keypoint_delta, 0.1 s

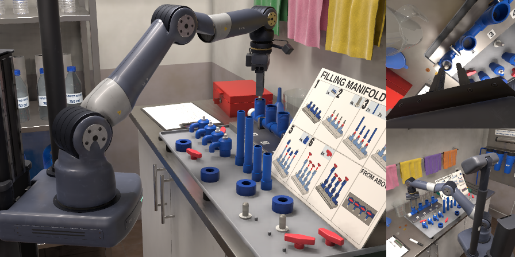R 205 398 1579, 0 100 1, -21 0 -98, 30. Base. Camera 580, 0 31 95, 100 1 0

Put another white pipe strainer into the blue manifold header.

R489490457499500500501500499
